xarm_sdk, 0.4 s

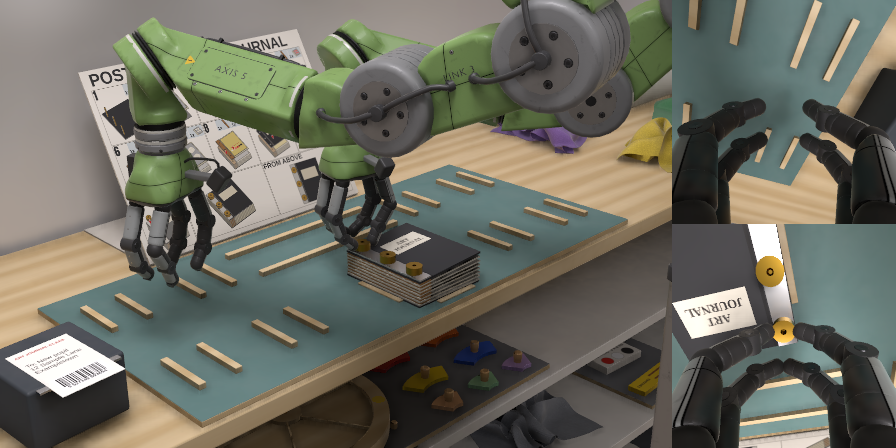R 463 41 68, 0 0 -100, 20 98 0, 15, tips 18 -15 147, 18 16 146, -18 6 143, -18 -8 143. L 481 330 110, 0 0 -100, -32 95 0, 32, tips 18 24 147, 18 -24 146, -18 -24 147, -18 24 146. Base. Camera -495 939 626, 69 -62 -38, -67 -74 -2
right.set_servo_cartesian([462.5, 41.1, 67.6, -179.9, -0.1, 168.6])
right.set_gripper_position(103)
right.move_thumb(18.4, -15.4, 146.6)
right.move_index(18.4, 15.9, 146.1)
right.move_middle(-18.4, 5.7, 142.7)
right.move_ring(-18.4, -7.5, 142.6)
left.set_servo_cartesian([481.2, 329.7, 109.6, -179.9, 0.2, -161.2])
left.set_gripper_position(219)
left.move_thumb(18.5, 24.1, 146.7)
left.move_index(18.4, -24.4, 146.2)
left.move_middle(-18.4, -23.8, 146.7)
left.move_ring(-18.4, 23.8, 146.4)
base.move(0.0, 0.0, 0.0)

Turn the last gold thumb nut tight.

right.set_servo_cartesian([453.8, 28.5, 68.1, -180.0, 0.2, 116.5])
right.set_gripper_position(4)
right.move_thumb(18.7, -7.0, 142.9)
right.move_index(18.4, 3.4, 140.8)
right.move_middle(-18.4, 3.5, 141.5)
right.move_ring(-18.4, -4.4, 141.2)
left.set_servo_cartesian([481.3, 329.8, 109.4, -179.8, 0.2, -161.1])
left.move_thumb(18.5, 23.3, 146.6)
left.move_index(18.4, -25.0, 147.0)
left.move_middle(-18.4, -23.5, 146.8)
left.move_ring(-18.4, 23.1, 146.3)
base.move(0.1, -0.1, 0.0)
